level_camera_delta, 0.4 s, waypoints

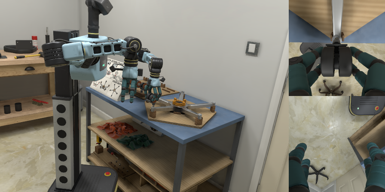R -43 339 1041, 0 100 0, 7 0 100, 112, tips 19 -66 131, 19 66 131, -19 66 131, -19 -66 131. L 83 486 1467, -4 100 -2, 65 1 -76, 42, tips 19 28 130, 19 -30 131, -19 -29 131, -19 29 131. Base. Camera 1398, 2 31 95, 100 -7 0

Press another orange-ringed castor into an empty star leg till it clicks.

R500500500500500500500r500500500 L501508500500500500485t500474492i498543478m498543478r498459480 B500500500
